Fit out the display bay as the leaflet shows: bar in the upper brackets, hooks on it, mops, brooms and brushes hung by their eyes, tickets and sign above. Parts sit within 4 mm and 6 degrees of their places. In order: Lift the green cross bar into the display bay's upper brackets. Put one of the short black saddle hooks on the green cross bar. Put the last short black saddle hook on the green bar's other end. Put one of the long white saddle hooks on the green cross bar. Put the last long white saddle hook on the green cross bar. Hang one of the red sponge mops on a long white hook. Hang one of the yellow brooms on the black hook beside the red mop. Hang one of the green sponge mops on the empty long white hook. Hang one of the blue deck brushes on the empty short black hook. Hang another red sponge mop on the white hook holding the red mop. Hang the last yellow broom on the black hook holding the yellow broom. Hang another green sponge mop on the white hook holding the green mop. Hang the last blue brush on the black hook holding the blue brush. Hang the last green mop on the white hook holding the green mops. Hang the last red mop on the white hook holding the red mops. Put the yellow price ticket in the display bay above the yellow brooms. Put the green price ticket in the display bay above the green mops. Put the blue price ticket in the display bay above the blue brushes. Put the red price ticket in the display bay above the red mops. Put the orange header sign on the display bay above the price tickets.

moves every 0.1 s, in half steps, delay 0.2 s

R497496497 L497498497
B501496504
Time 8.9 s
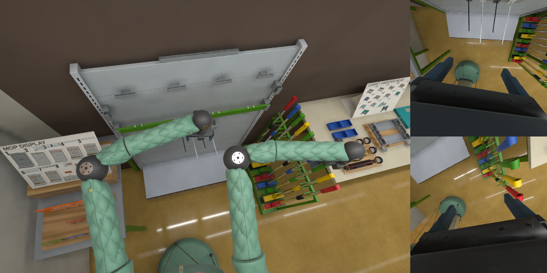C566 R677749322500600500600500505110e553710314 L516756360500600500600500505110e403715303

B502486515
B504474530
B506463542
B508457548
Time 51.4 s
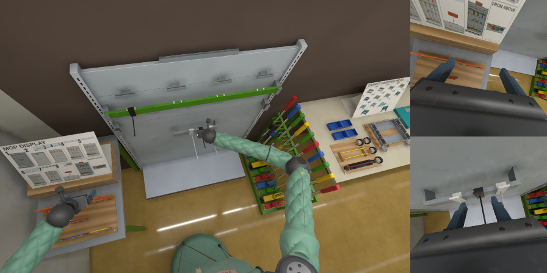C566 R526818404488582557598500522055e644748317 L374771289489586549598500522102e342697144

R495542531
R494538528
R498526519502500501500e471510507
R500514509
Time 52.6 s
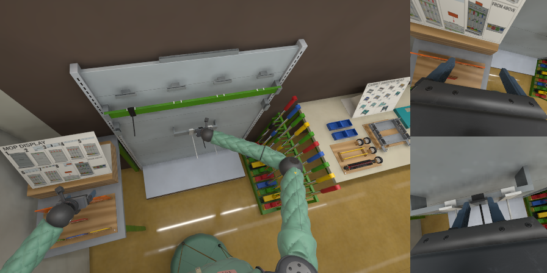C566 R525829411488581557598500522030e638752318 L374771289489586549598500522102e342697144

hold
R501480498
R501460498
R503430497
R511410496e512464512
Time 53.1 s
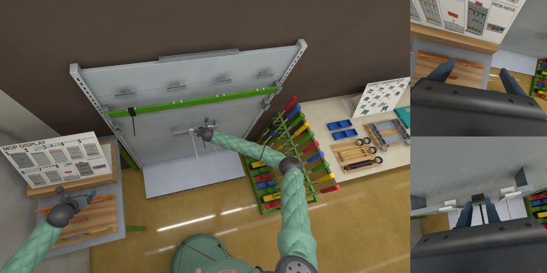C566 R524827412488581557598500522029e638751319 L374771289489586549598500522102e342697144

R527404488e530458507
R546410481e546460496
R563416476e558462489
R574414481e564458485
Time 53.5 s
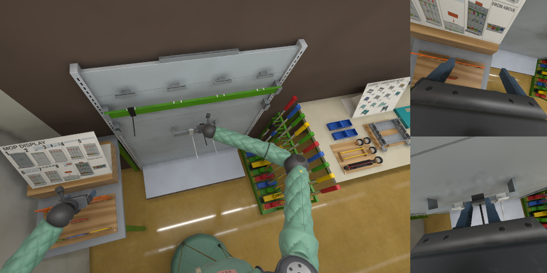C566 R528810410488581557598500522029e647743319 L374771289489586549598500522102e342697144

R584422489e565456481
R590426499
R593432509
R594438516
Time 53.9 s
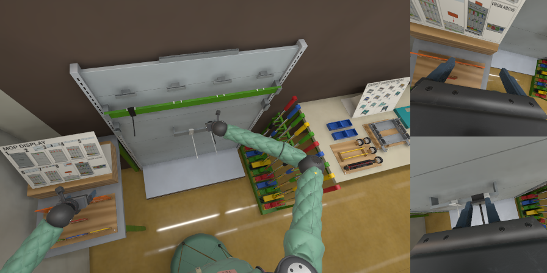C566 R543794407488581557598500522029e662733313 L374770289489586549598500522102e342697144

R597438519e554462474
R597438519e552460473
R598438520e551464470
R597440519e546466470
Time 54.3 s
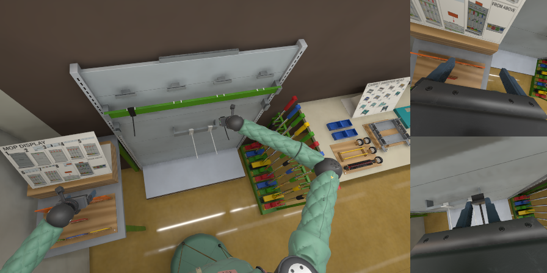C566 R562781410488581557598500522029e676725306 L374771289489586549598500522102e342697144

R597438519e544466470
R595436518e539468472
R594436520e534472474
R588432520e528474477
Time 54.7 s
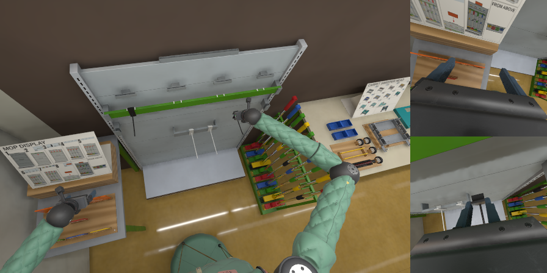C566 R580770413487581557598500522029e684719300 L374770289489586549598500522102e342697144

R581420519e524472480
R569412518e516472488
R552402517e504472500
R541394516e500470504
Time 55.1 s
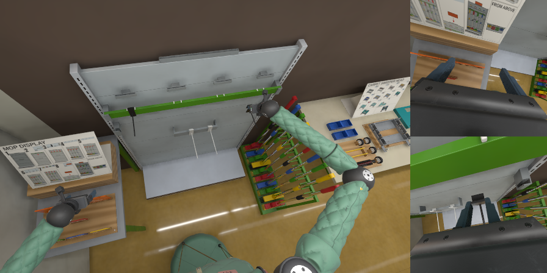C566 R600754418487581557598500522029e693710292 L374770289489586549598500522102e342697144

R524392515
R512394512
R503418508
R500440504
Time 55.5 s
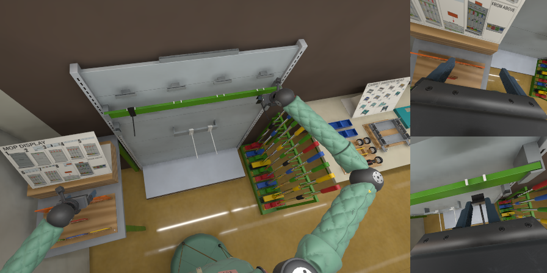C566 R607733421487581557598500522029e694704293 L374770289489586549598500522102e342697144

R499466502
R503482499
R503494497
hold
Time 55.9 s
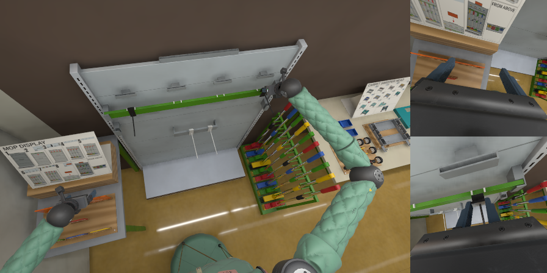C566 R607723423488581557598500522029e692702294 L374770290489586549598500522102e342697144

hold
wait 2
R499496497
R498496495
R500496496
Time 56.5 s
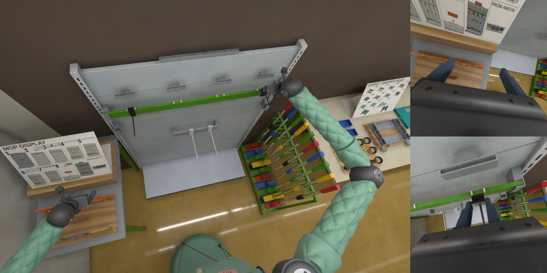C566 R607723422488581557598500522029e692702294 L374770289489586549598500522102e342697144

hold
hold
R499494508
R495490520497500501500
R491492529
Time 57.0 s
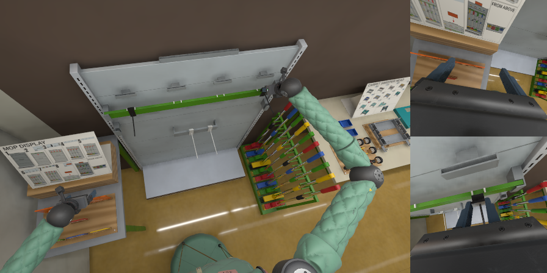C566 R607723422488581557598500522029e692703295 L374770289489586549598500522102e342697144

R490496533
R495506522501500498500
R499516508
R501528498
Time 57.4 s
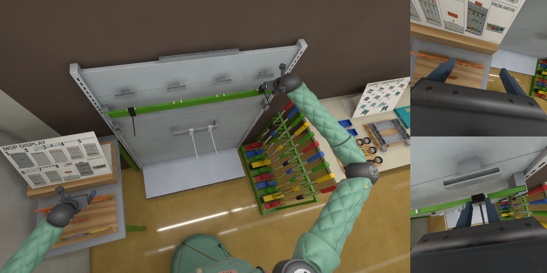C566 R605722428487582555598501522029e688703299 L374770290489586549598500522102e341697144

R502536496e493510506
R503540497
R502536496
R501524498
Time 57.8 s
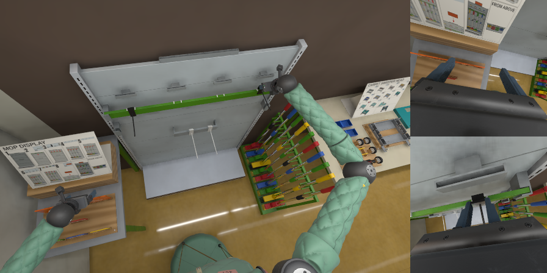C566 R605729429488582556598500521029e688705299 L374770289489586549598500522102e342697144

R501510498
R502500496
hold
hold
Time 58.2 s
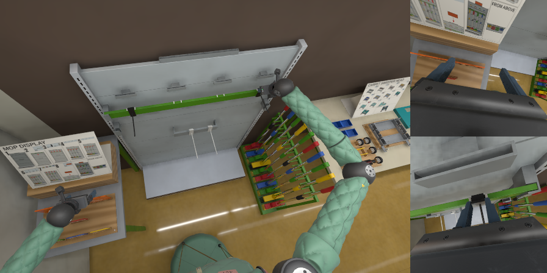C566 R605734430488582555598500522029e688706299 L374771290489586549598500522102e342697144

hold
R502498496500500500526
hold
hold
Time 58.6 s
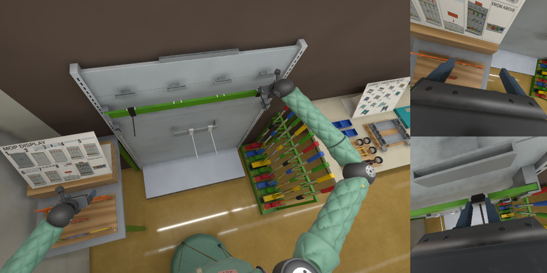C566 R605734430488582556598500522029e688706298 L374770289489586549598500522102e342697144

hold
R501490494
R504478486
R503462473
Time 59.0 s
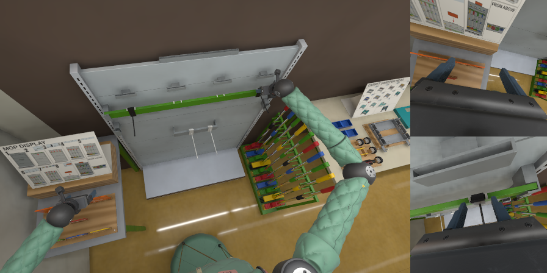C566 R605734429488582556598500522055e688706298 L374770289489586549598500522102e342697144

R501452459
R485462451
R461488450
R436514447e484502517
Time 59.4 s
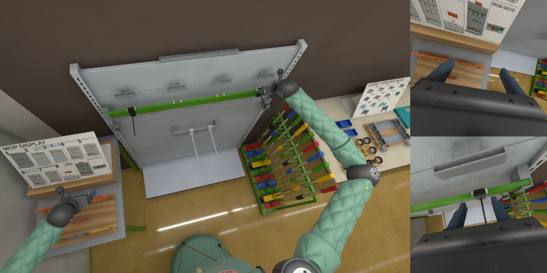C566 R604726422488582556598500521055e691704295 L374770289489586549598500522102e342697144

R419526446
R409534444
R411544445
R416550449
